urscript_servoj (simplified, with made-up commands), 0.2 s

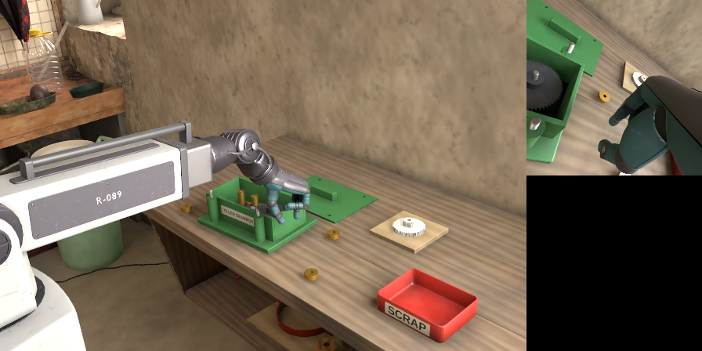R joints 8 84 43 -14 -49 23, 672 -100 102, 0 0 -100, 91 -42 0, 8, tips 15 29 122, 15 66 123, 7 37 86, -9 31 78, -18 32 70. Torso joints 659. Base. Camera -258 -791 743, 70 57 -42, 60 -79 -7
servoj([0.1311, 1.4620, 0.043, -0.2375, -0.8507, 0.4015])
rq_move(234)
set_thumb([0.015, 0.029, 0.122])
set_index([0.015, 0.066, 0.123])
set_middle([0.007, 0.037, 0.086])
set_ring([-0.009, 0.031, 0.078])
set_little([-0.018, 0.032, 0.070])
set_torso([0.659])
set_base([0.000, 0.000, 0.0000])

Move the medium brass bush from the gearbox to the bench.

servoj([0.0476, 1.5029, 0.057, -0.2925, -0.9128, 0.4995])
rq_move(204)
set_thumb([0.015, 0.022, 0.122])
set_index([0.015, 0.073, 0.123])
set_little([-0.018, 0.033, 0.071])
set_base([0.000, 0.000, -0.0001])
